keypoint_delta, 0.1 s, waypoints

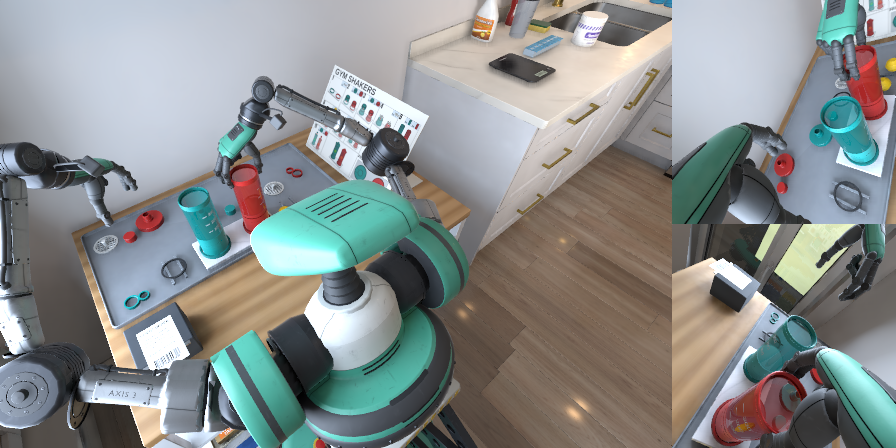R -248 577 672, 1 100 0, -83 1 -56, 65, tips 14 7 124, 25 87 125, 7 87 125, -10 42 56, -22 42 51. L -469 505 509, 1 100 1, -4 1 -100, 86, tips 16 4 124, 23 -97 125, 6 -97 125, -10 -40 66, -21 -39 59. Base. Camera 786, -1 75 66, 100 2 0

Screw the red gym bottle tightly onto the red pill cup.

R499504500500500464501500536t503533495i498483499m500483497r500500500l500500500 L500500500498499496500500505t500500500i500500500m500500500r500499500l500500500 B500500500
